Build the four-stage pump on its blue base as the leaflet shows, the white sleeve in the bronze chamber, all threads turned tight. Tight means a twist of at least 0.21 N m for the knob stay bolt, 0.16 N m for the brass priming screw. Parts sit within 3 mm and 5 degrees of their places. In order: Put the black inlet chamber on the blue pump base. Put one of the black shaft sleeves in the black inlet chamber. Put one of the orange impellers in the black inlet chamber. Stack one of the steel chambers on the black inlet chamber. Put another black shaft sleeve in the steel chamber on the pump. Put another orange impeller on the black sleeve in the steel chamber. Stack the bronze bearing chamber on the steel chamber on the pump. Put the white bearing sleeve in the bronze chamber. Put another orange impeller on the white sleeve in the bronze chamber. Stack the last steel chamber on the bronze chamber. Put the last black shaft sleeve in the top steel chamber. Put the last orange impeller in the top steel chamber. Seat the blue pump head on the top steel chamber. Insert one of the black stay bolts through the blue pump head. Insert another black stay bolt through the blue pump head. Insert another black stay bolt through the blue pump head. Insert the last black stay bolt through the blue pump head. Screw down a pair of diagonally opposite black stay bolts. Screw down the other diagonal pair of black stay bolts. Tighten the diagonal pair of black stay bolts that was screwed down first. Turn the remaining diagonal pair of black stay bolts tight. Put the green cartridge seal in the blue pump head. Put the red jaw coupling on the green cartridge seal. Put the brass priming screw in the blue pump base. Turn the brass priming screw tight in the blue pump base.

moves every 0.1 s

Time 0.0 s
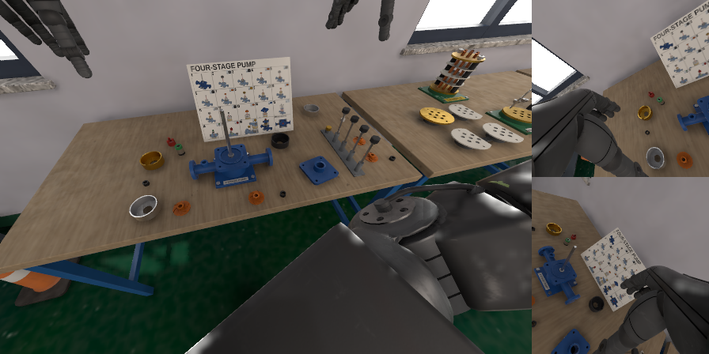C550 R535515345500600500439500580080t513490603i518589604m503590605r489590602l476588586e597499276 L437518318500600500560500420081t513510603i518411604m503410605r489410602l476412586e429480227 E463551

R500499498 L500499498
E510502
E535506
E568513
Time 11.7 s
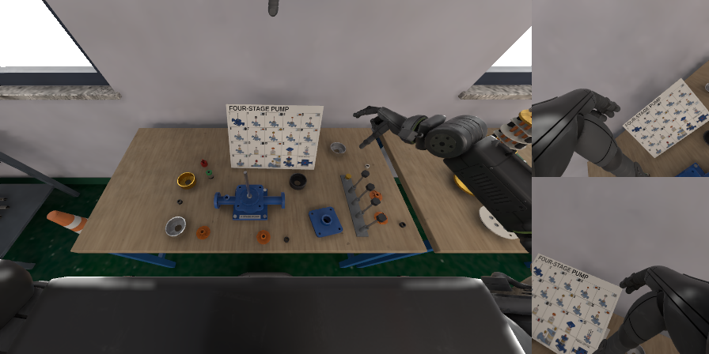C557 R567590352451583526497468595080t513489603i520589604m505590605r492534556l482533550e622577252 L501516340500600500501500400081t513510603i518411604m503410605r489410602l476412586e439478272 E500557

R479552508494495496500
R477555508493495495500
R476557508493495495500
R476558508493495495500
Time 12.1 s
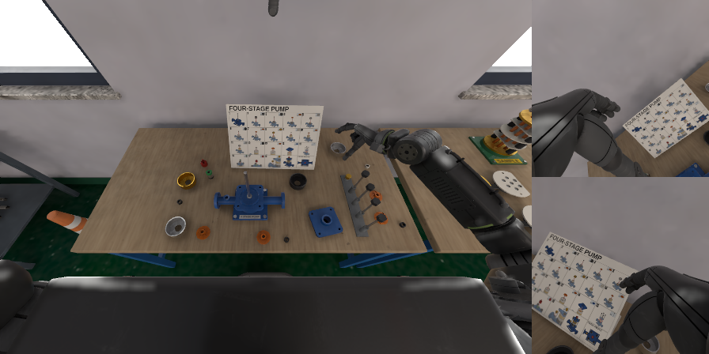C557 R560608354454587517490476597080t513489603i520589604m505590605r492534556l482533550e615586258 L501516340500600500501500400081t513510603i518411604m503410605r489410602l476412586e439478271 E500557

R476558508493495495500
R477558509493495495500
R477558509493495495500
R477558508493495495500
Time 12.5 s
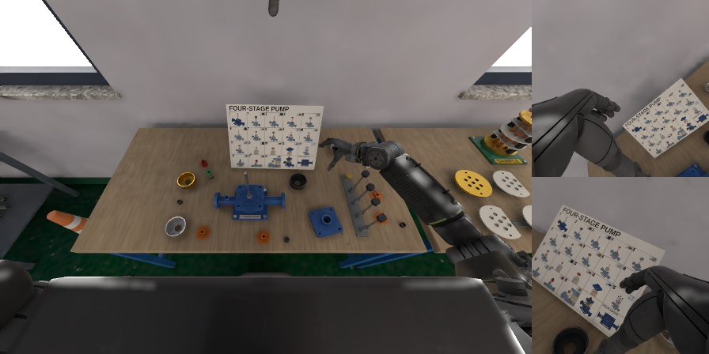C557 R552628357458590507483485597080t513489603i520589604m505590605r492534556l482533550e607595264 L501516340500600500501500400081t513510603i518411604m503410605r489410602l476412586e439478271 E500557

R477558508494495494500
R477557508494495494500
R477555508494495495500
R479550508494496495500
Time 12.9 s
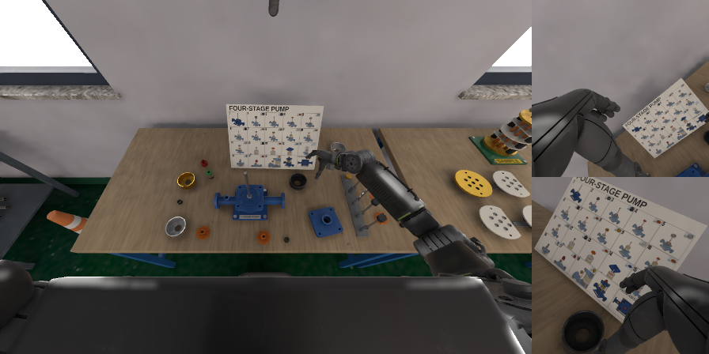C557 R545648360463593497476494597080t513489603i520589604m505590605r492534556l482533550e597601270 L501516340500600500501500400081t513510603i518411604m503410605r489410602l476412586e439478271 E500557

R483542506495497496500
R487532504496498497500
R492519502498498498500
hold
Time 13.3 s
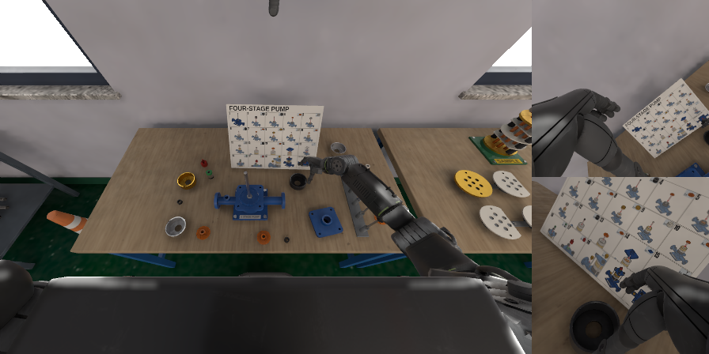C557 R541661362466594491473500596080t513489603i520589604m505590605r492534556l482533550e589604275 L501516340500600500501500400081t513510603i518411604m503410605r489410602l476412586e440478271 E500557

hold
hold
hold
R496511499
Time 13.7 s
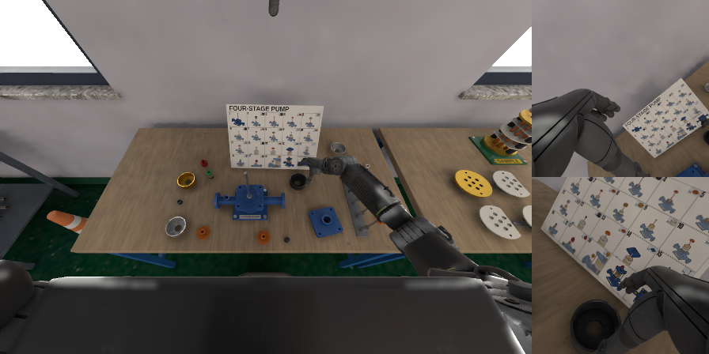C557 R540661362467594491472500596080t513489603i520589604m505590605r492534556l482533550e588604276 L501516340500600500501500400081t513510603i518411604m503410605r489410602l476412586e439478271 E500557

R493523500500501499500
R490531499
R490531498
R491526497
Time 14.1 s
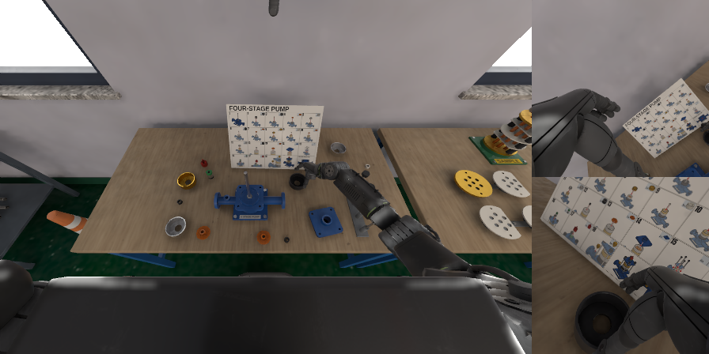C557 R538671362467594491473500596080t513489603i520589604m505590605r492534556l482533550e583607277 L501516340500600500501500400081t513510603i518411604m503410605r489410602l476412586e440478271 E500557

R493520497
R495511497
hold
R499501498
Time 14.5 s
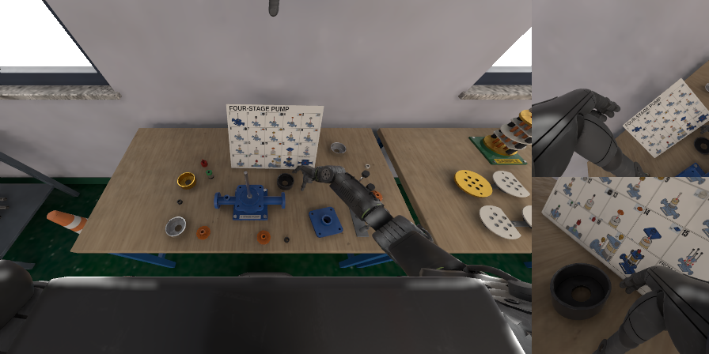C557 R536675361467594491473500596080t513489603i520589604m505590605r492534556l482533550e580608277 L501516340500600500501500400081t513510603i518411604m503410605r489410602l476412586e440478271 E500557

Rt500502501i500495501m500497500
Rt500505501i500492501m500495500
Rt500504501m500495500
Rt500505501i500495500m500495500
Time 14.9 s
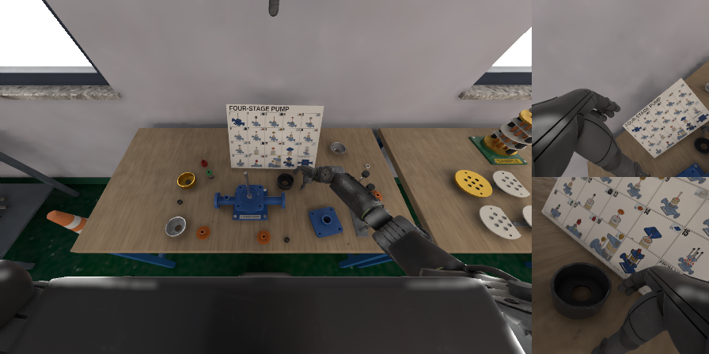C557 R536675361467594491473500596077t513494604i520581605m505585605r492534556l482533550e580608277 L501516340500600500501500400081t513510603i518411604m503410605r489410602l476412586e440478271 E500557

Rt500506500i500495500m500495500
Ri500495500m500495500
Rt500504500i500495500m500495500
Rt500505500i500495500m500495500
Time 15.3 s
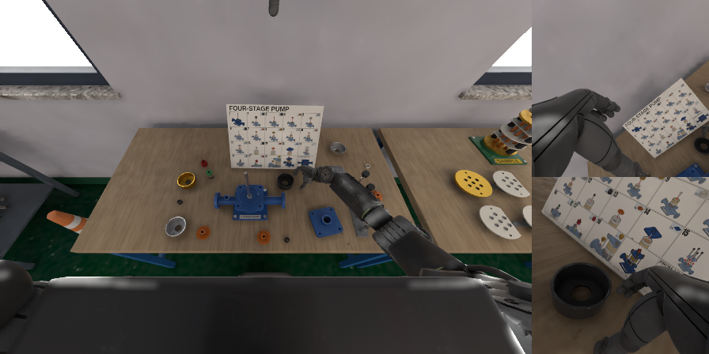C557 R536675361467594491473500596065t513500604i520575605m505579605r492534556l482533550e580608277 L501516340500600500501500400081t513510603i518411604m503410605r489410602l476412586e440478271 E500557

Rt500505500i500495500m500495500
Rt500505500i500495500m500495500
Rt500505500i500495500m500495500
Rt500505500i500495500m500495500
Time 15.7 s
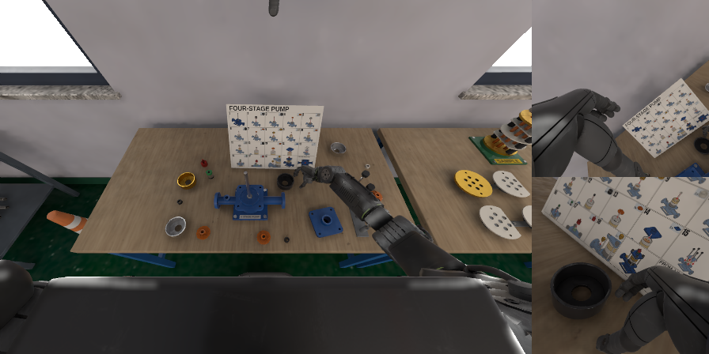C557 R536675361467594491473500596053t513505605i520569605m505573605r492534556l482533550e580608277 L501516340500600500501500400081t513510603i518411604m503410605r489410602l476412586e440478271 E500557

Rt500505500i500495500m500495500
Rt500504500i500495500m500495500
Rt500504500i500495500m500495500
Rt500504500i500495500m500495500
